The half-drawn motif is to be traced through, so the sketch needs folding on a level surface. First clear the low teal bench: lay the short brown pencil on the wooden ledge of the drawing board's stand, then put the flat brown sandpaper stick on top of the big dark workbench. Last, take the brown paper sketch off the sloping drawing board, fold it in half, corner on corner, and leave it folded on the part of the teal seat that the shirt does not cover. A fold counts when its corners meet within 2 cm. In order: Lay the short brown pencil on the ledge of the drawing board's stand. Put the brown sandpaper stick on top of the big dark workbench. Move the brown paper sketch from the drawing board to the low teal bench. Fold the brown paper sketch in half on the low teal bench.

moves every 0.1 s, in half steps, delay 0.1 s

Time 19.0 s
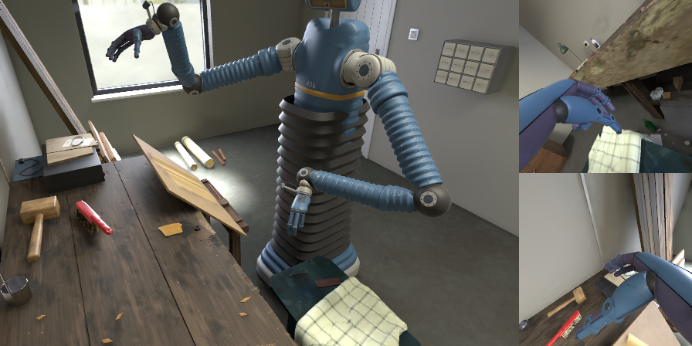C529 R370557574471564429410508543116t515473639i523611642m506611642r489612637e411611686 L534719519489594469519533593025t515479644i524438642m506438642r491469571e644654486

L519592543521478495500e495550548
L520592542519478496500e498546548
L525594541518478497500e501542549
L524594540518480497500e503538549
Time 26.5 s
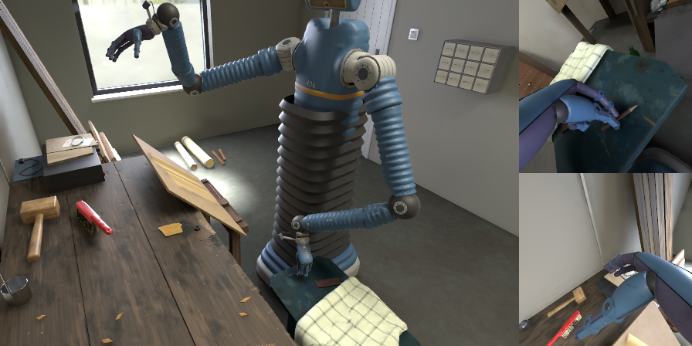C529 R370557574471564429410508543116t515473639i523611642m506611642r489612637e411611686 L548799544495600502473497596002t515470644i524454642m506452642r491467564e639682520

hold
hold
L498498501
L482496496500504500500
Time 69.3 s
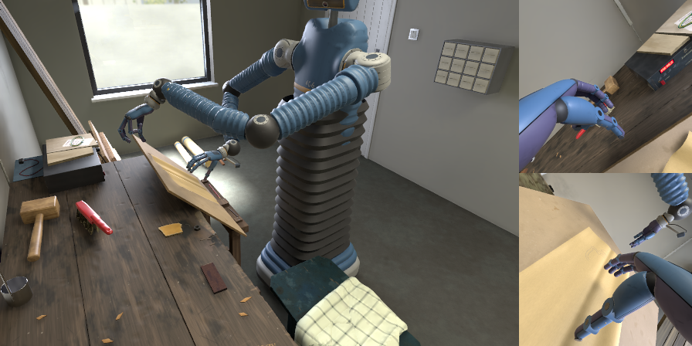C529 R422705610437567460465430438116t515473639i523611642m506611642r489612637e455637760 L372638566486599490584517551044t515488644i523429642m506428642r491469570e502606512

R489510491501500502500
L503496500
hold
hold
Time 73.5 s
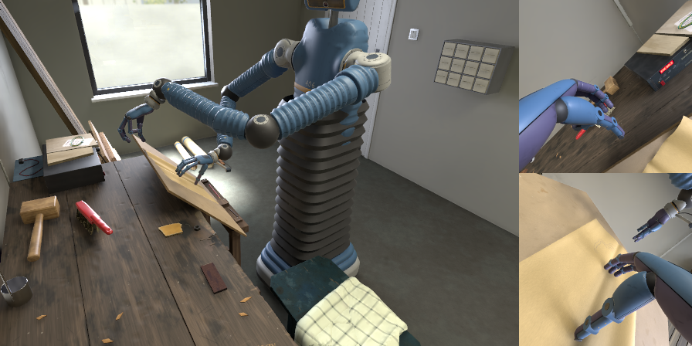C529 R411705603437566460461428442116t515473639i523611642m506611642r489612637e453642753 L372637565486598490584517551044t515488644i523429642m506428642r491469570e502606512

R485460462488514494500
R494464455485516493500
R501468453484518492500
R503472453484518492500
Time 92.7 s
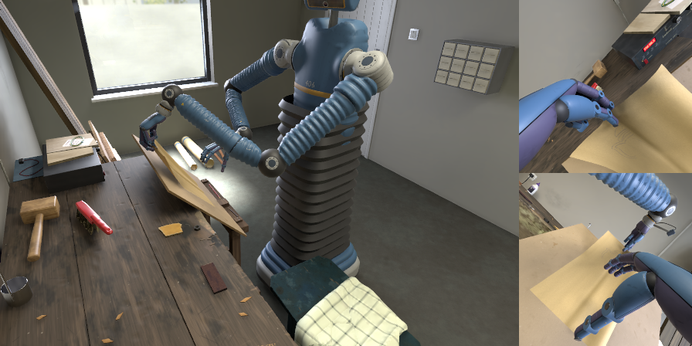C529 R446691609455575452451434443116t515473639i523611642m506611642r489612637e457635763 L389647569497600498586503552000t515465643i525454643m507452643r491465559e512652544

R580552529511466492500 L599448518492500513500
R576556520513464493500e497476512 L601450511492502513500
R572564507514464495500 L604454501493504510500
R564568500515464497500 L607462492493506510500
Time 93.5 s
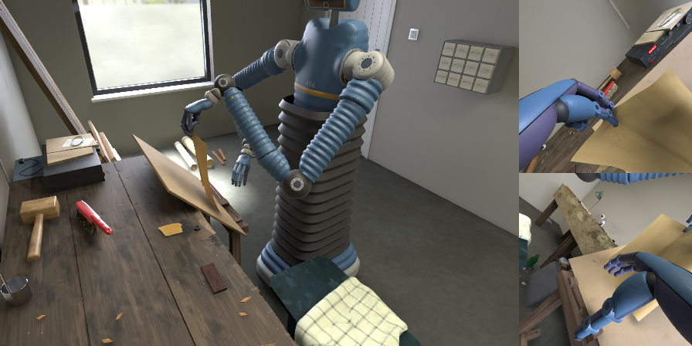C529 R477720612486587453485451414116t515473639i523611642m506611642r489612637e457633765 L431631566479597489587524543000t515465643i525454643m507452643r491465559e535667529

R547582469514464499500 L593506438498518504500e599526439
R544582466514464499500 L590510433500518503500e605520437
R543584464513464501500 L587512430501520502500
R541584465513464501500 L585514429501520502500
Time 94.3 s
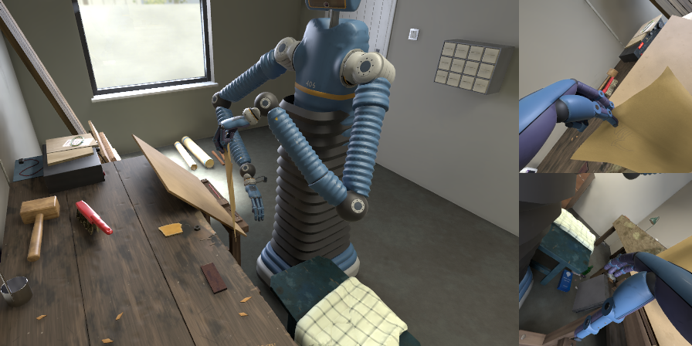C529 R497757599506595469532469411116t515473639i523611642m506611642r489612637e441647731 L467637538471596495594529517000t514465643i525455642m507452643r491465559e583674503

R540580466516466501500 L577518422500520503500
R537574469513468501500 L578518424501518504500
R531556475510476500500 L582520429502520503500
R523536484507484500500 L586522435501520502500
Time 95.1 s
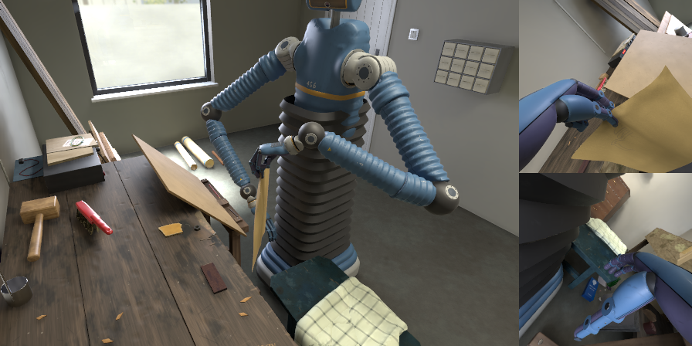C529 R507778591512598483557479421116t515473639i523611642m506611642r489612637e431650689 L502647509466594505593535488000t514465643i525455642m507452643r491465559e650652487

R500498500 L583530468504522505500e621404504
L577532467504522505500e600432519
L577534467504524505500e578486550
L583542468503526508500e566516568
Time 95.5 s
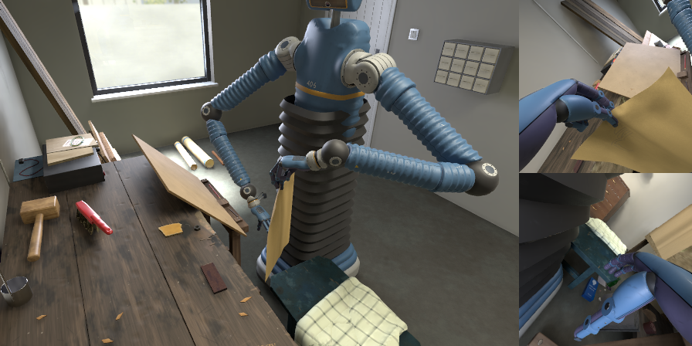C529 R507778591512598483557479421116t515473639i523611642m506611642r489612637e431650689 L519654502463592512588539474000t514465643i524455642m507452643r491465559e677634489

L588548469503528508500e560526573
L591552472505530506500
L591554476506532508500
L590556477506532508500
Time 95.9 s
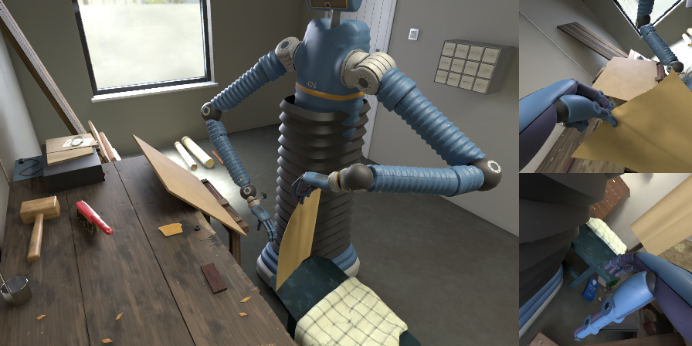C529 R507779591512598483557479421116t515473639i523611642m506611642r489612637e431650689 L538664495461589523579546458000t514465643i524455642m507452643r491465559e690639504

L588558479506532508500
L588558479506532508500
L588562481507530507500
L584566484507528507500e506508518
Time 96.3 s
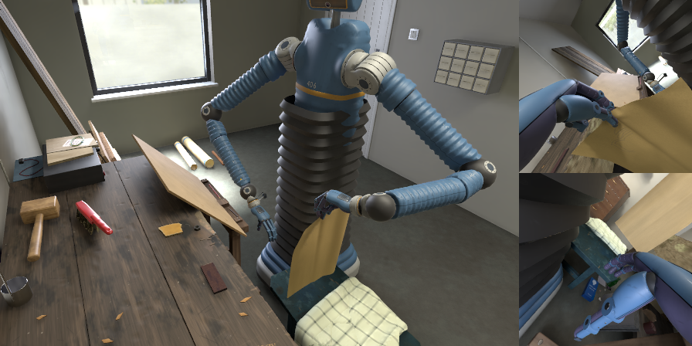C529 R507779591512598483557479421116t515473639i523611642m506611642r489612637e431650689 L557677490460585535564553445000t514465643i524455642m507452643r491465559e695645516

L581572489509528509500e501510514
L576578492511524509500m499505498e495516514
L569582497514520509500e491522514
L564588503515518511500e489518505
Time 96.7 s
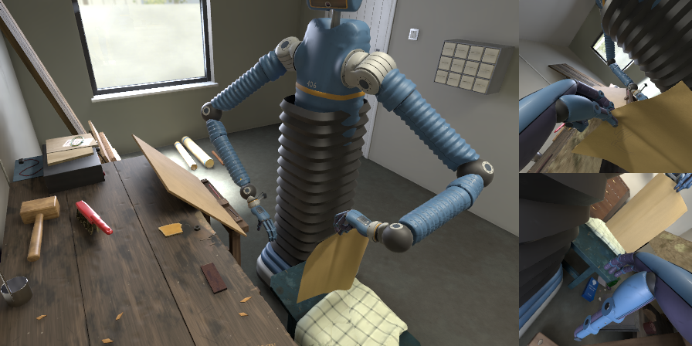C529 R507778591512598483557479421116t515473639i523611642m506611642r489612637e431650689 L574692488461578548549562439000t514465643i524455642m507452643r491465559e696647521

L561590506515516511500e486514498
L556588506516514508500e480520497
L549578507513512508500e476526500
L536558506509508506500
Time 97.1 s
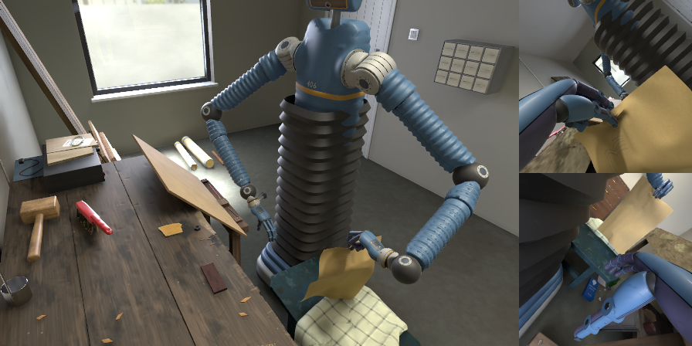C529 R507779591512598483557479421116t515473639i523611642m506611642r489612637e431650689 L587711489460568561538573443000t514465643i524455642m506452643r491465559e694651522

L522534504507506503500
L510514503503504500500
hold
hold
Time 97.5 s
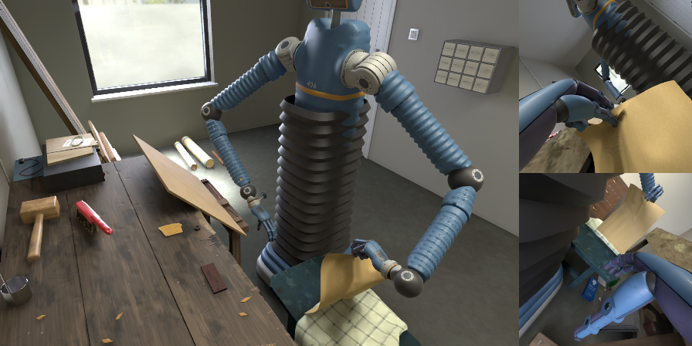C529 R507779591512598483557479421116t515473639i523611642m506611642r489612637e431650689 L591718489460564565533576445000t514465643i524455642m506452643r491465559e690655523

hold
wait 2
R500498503 L500498503
L498498504
hold
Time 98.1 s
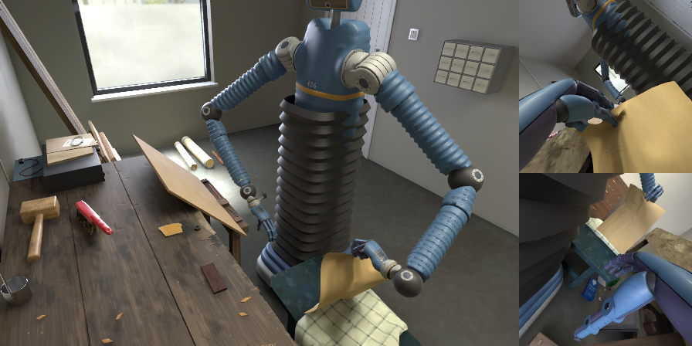C529 R507779591512598483557479421116t515473639i523611642m506611642r489612637e431650689 L591718489461565565534576445000t514465643i524455642m506452643r491465559e690655523

R498498501
hold
hold
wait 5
L497474507497500500500
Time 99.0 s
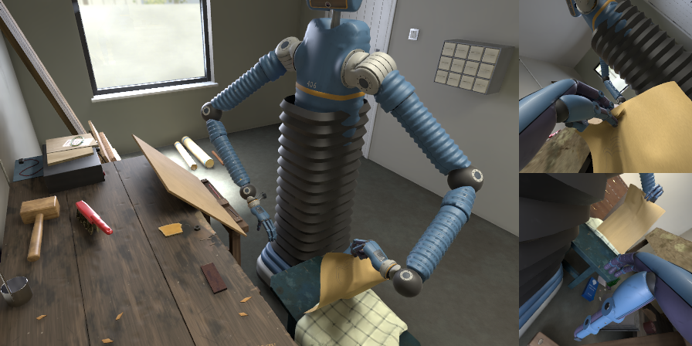C529 R507779591512598483557479421116t515473639i523611642m506611642r489612637e431650689 L590718489461565565534576445000t514465643i524455642m506452643r491465559e690655523

L495452511496500498500
L493430515495500496500e529468499
L491420521495500496500e533462498
L483418532493500497500e532466504
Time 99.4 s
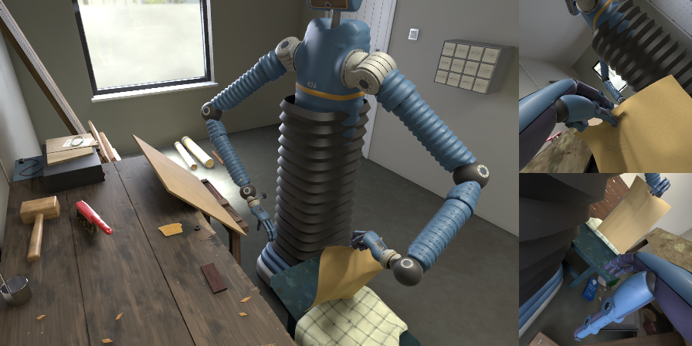C529 R507779591512598483557479421116t515473639i523611642m506611642r489612637e431650689 L589707491462568563535574442000t514465643i524455642m506452643r491465559e694651523

L476428542493500497500e526476509
L466446556496500498500e516490516
L460468568e507504520
L456488576500500500500e501516522
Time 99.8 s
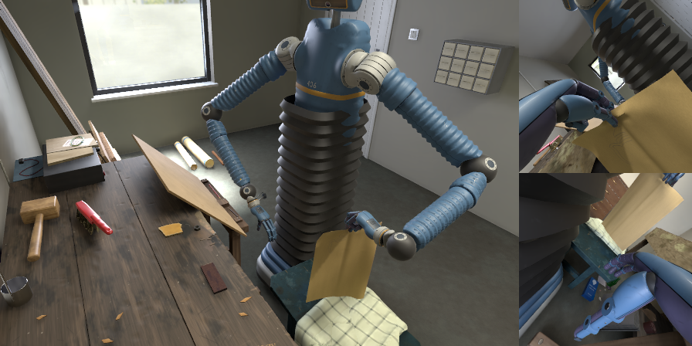C529 R507779591512598483557479421116t515473639i523611642m506611642r489612637e431650690 L583695501464571560537570439000t514465643i524455642m506452643r491465559e700645524

L456500576e496522522
L456502576e495524524
L456504576e492524523
L457506573e491526521
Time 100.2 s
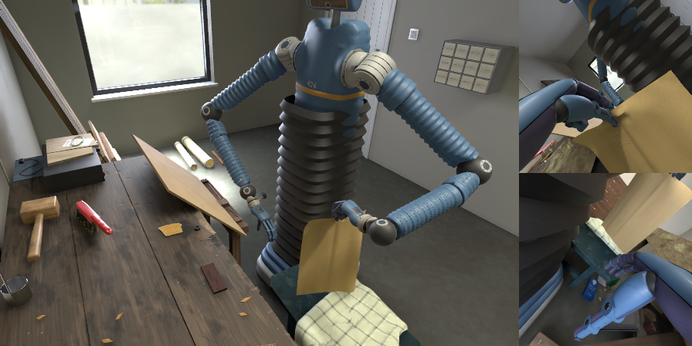C529 R507779591512598483557479421116t515473639i523611642m506611642r489612637e431650689 L574695517464571560537570439000t514465643i524455642m506452643r491465559e700648529

L459504569e490524520
L466502556e492520516
L478500541
R501498502 L491498521
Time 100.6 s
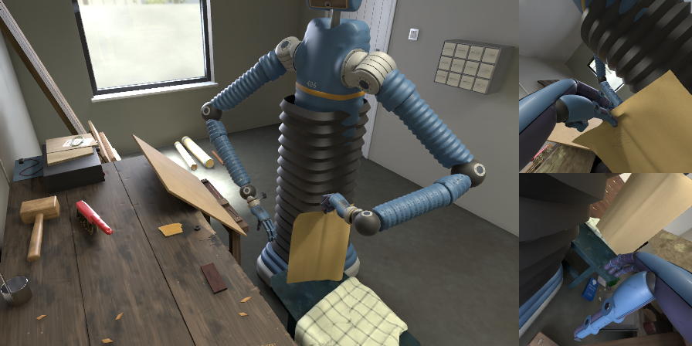C529 R507779591512598483557479421116t515473639i523611642m506611642r489612637e431650689 L566697530464571560537570439000t514465643i524455642m506452643r491465559e698653533

hold
hold
L500498503
hold
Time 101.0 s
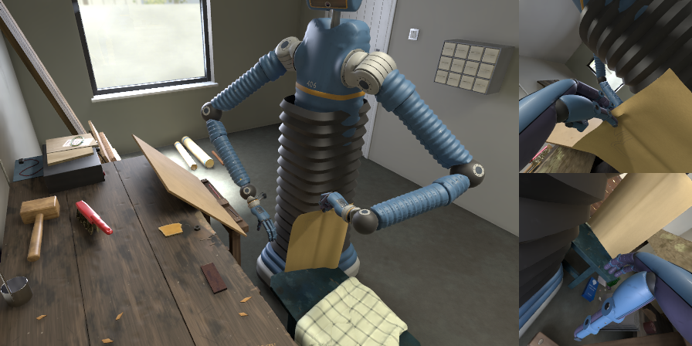C529 R507779591512598483557479421116t515473639i523611642m506611642r489612637e431650689 L565697531464571560537570439000t514465643i524455642m506452643r491465559e697654533

hold
hold
hold
hold
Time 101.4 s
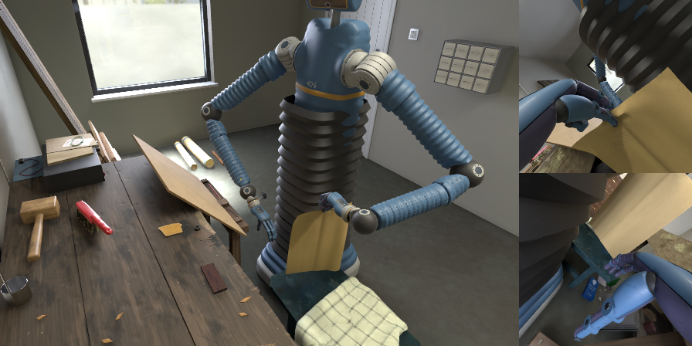C529 R507779591512598483557479421116t515473639i523611642m506611642r489612637e431650689 L565697532464571560537570439000t514465643i524455642m506452643r491465559e697654533

hold
hold
hold
hold
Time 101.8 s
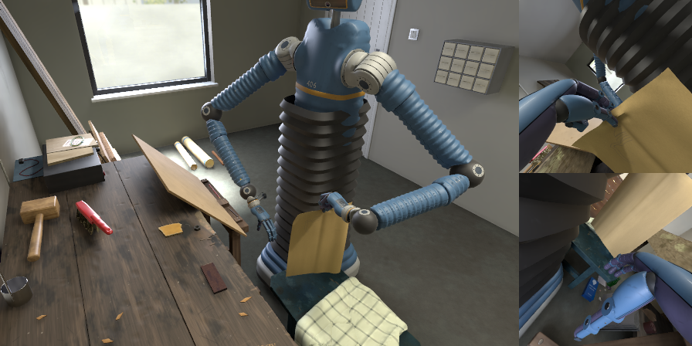C529 R507779591512598483557479421116t515473639i523611642m506611642r489612637e431650689 L565697532464571560537570439000t514465643i524455642m506452643r491465559e697654533

hold
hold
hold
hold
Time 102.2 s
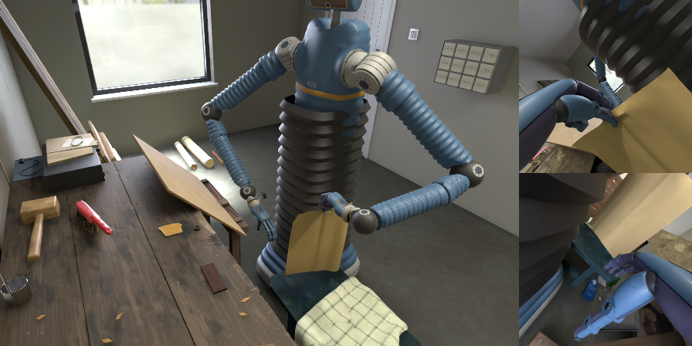C529 R507779591512598483557479421116t515473639i523611642m506611642r489612637e431650689 L565697532464571560537570439000t514465643i524455642m506452643r491465559e697654533

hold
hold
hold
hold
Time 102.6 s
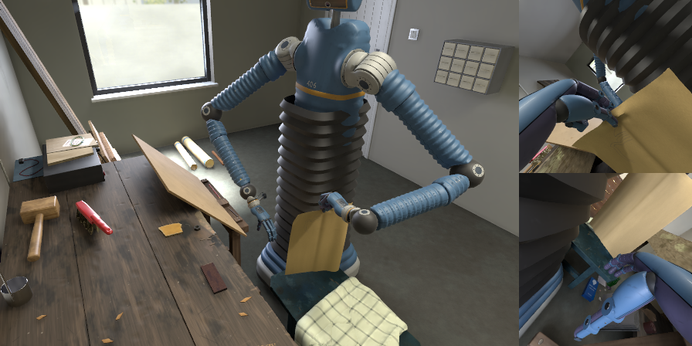C529 R507779591512598483557479421116t515473639i523611642m506611642r489612637e431650689 L565697532464571560537570439000t514465643i524455642m506452643r491465559e697654533

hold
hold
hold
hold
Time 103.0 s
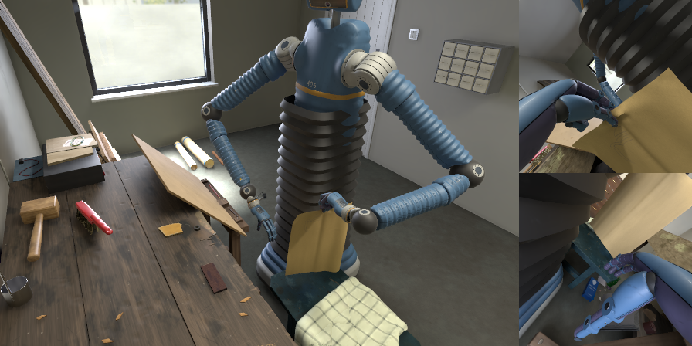C529 R507779591512598483557479421116t515473639i523611642m506611642r489612637e431650689 L565697532464571560537570439000t514465643i524455642m506452643r491465559e697654533

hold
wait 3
L491504519500492500500
L482510537500486500500
L476516552500482500500
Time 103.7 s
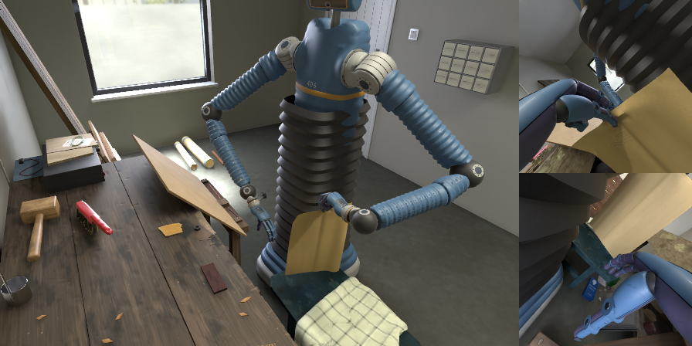C529 R507779591512598483557479421116t515473639i523611642m506611642r489612637e431650689 L564697533463571559538570440000t514465643i524455642m506452643r491465559e698655535

L471518555498480501500
L469522557498478501500
L475524550500478500500
L494532516501484502500e504512546
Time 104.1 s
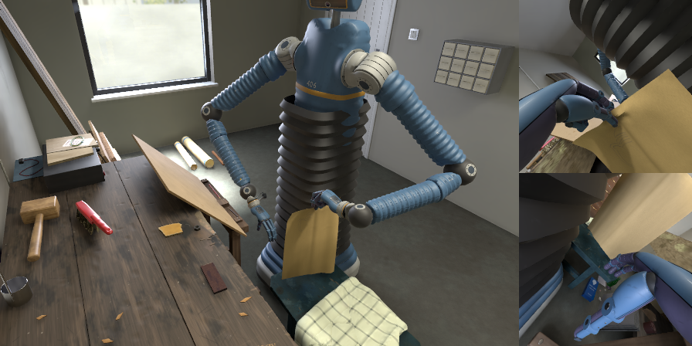C529 R507779591512598483557479421116t515473639i523611642m506611642r489612637e431650689 L558702543454571553546570446000t514465643i524455642m506452643r491465559e699659548

L514538482502490503500e502504523
L526538461
L531534453501498502500
L531532451501500502500
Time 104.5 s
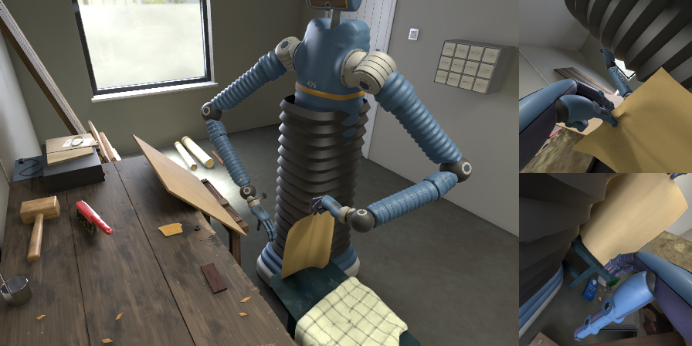C529 R507779591512598483557479421116t515473639i523611642m506611642r489612637e431650689 L559710542449570550550572451000t514465643i524455642m506452643r491465559e699661555

L531534453501500502500
L531534453501500502500
L529534455501500502500
L528534453501500502500
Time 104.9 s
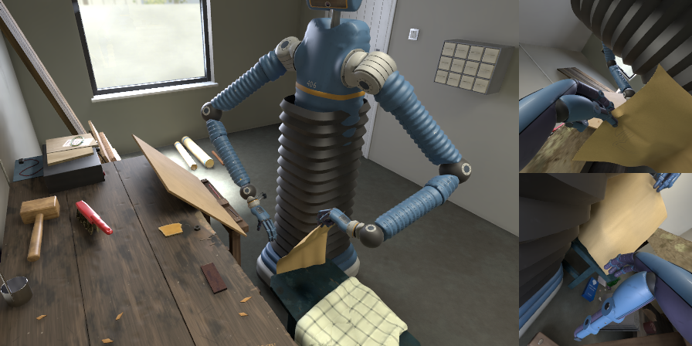C529 R507779591512598483557479421116t515473639i523611642m506611642r489612637e431650689 L566718531448568551549573452000t514465643i524455642m506452643r491465559e698662553

L528536453501500502500e488506479
L527538456501500502500e486506478
L528540457e485508479
L527540459501500502500e483510480
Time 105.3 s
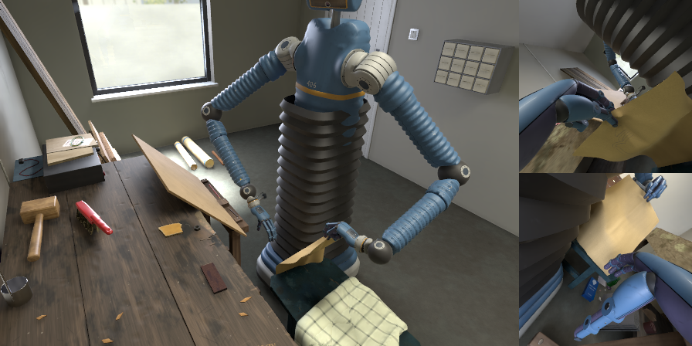C529 R507779591512598483557479421116t515473639i523611642m506611642r489612637e431650689 L572726521447566552547575453000t514465643i524455642m506452643r491465559e695663550

L527540459
L527542459
L525540460500502500500
L523534466
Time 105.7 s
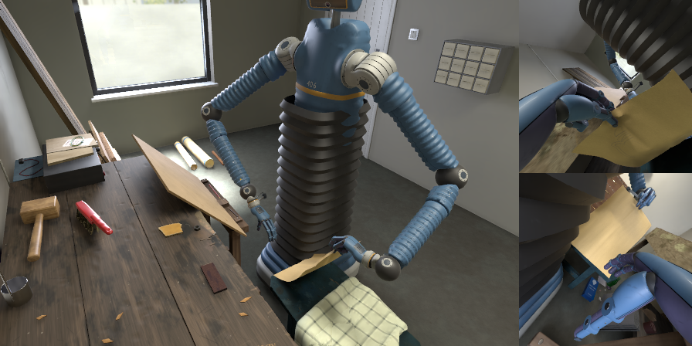C529 R507779591512598483557479421116t515473639i523611642m506611642r489612637e431650689 L577735512446565553547576454000t514465643i524455642m506452643r491465559e691666546

L516524474500500500500
L509512489
L503502498
hold
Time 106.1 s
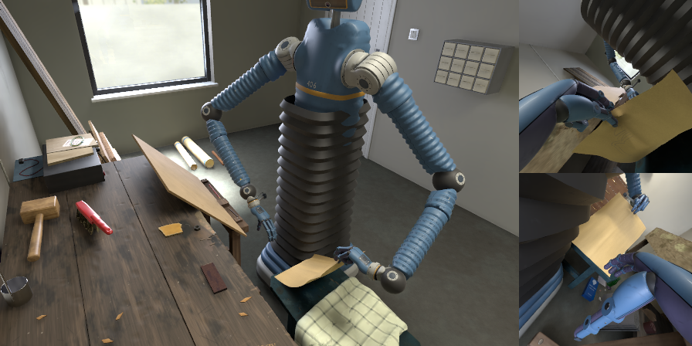C529 R507779591512598483557479421116t515473639i523611642m506611642r489612637e431650689 L581741506446565554546576454000t514465643i524455642m506452643r491465559e688667543

hold
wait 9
Rt506504502i500503499m500501500
Rt539529504i501515495m500510500r500504500
Rt568568490i503534483m499528496r498516497
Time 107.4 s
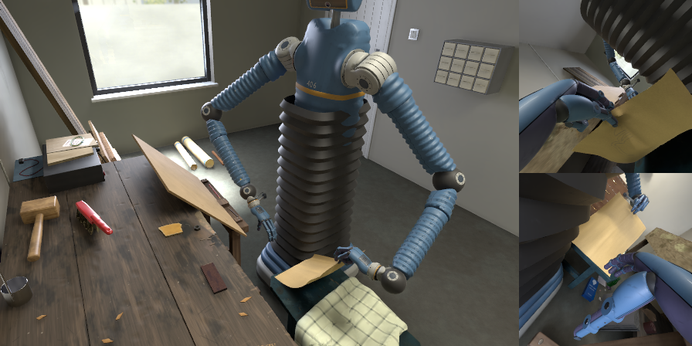C529 R507779591512598483557479421116t519475640i523613642m506611643r489612637e431650689 L581742506446565553546576454000t514465643i524455642m506452643r491465559e688667543

Rt564601465i503536479m498549484r496530491
Rt518612446i503531478m498543482r494539481
Rt483581455i501516486m499529482r494532480
Ri501510490m500513489r496519485
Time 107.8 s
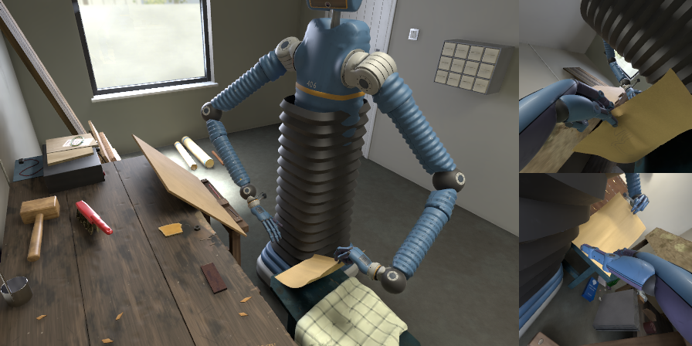C529 R507779591512598483557479421051t589592598i527655618m504663627r484649624e431650689 L581742506446565553546576454000t514465643i524455642m506452643r491465559e688667543

Ri500504495m500507493r498509492
Rt491506497
Ri499492508r502494506
Rt496503499r501495505
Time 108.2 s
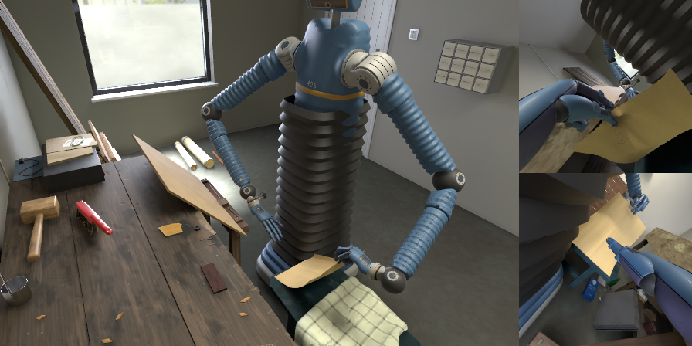C529 R507779591512598483557479421033t566618584i527660611m504672618r482663612e431650689 L581742506446565553546576454000t514465643i524455642m506452643r491465559e688667543

Rr501496504
Rr500498501
hold
hold
hold
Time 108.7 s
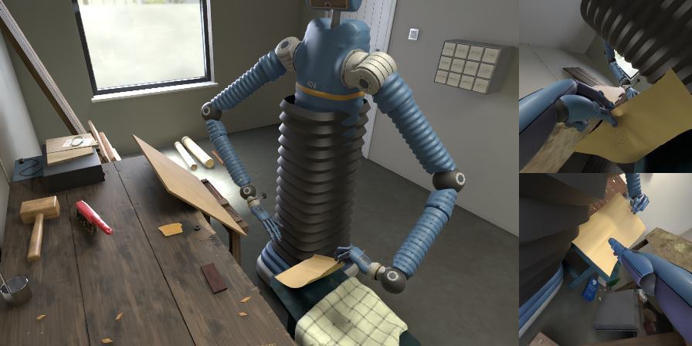C529 R507779591512598483557479421027t563620584i526652619m504672618r483656619e431650689 L581742506446565553546576454000t514465643i524455642m506452643r491465559e688667543

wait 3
Rt529478504
Rt535472503
Rt534469504
Rt527463506
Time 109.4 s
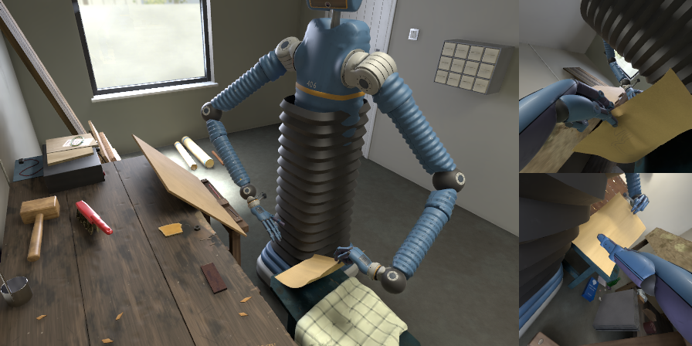C529 R507779591512598483557479421048t591599587i526652619m504672618r483656619e431650689 L581742506446565553546576454000t514465643i524455642m506452643r491465559e688667543

Rt519466507
Rt515465507
Rt508467508
Rt504468508
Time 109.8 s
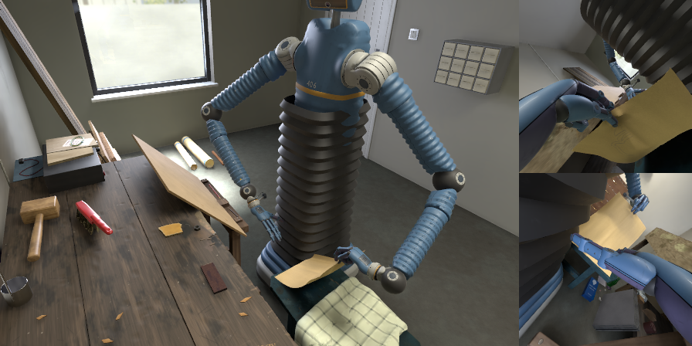C529 R507779591512598483557479421090t615557595i526652619m504672618r483656619e431650689 L581742506446565553546576454000t514465643i524455642m506452643r491465559e688667543

Rt499470508
Rt496471507
Rt494471507
Rt491470505
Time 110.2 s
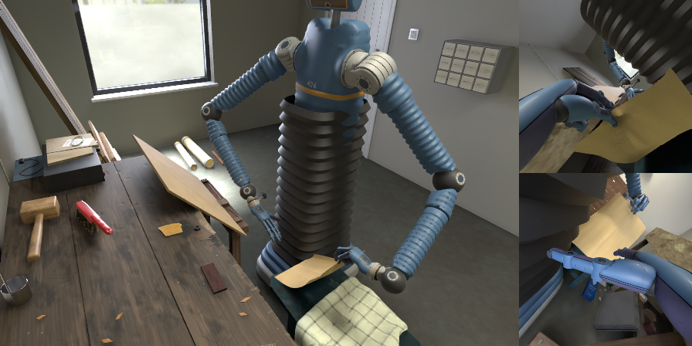C529 R507779591512598483557479421116t615519606i526652619m504672618r483656619e431650689 L581742506446565553546576454000t514465643i524455642m506452643r491465559e688667543

R502500499t489471505
R505508486t487479506
R509520469t486487508
R515536449502498499500t485494510
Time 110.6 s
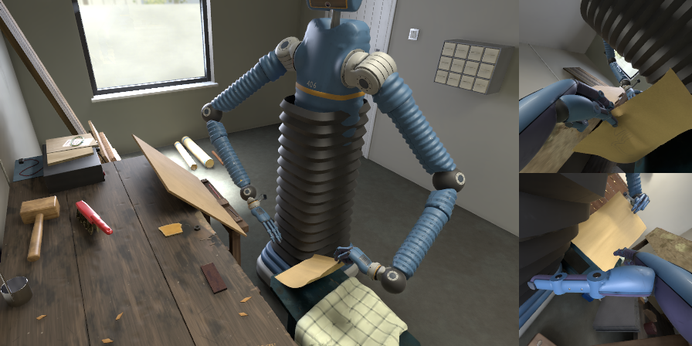C529 R508780589512598483557479421116t601486613i526652619m504672618r483656619e432651688 L581742506446565553546576454000t514465643i524455642m506452643r491465559e688667543

R522548435503498498500t484496510
R525552428t484497509
R523554432502502499500t483498509
R519554444t483498508
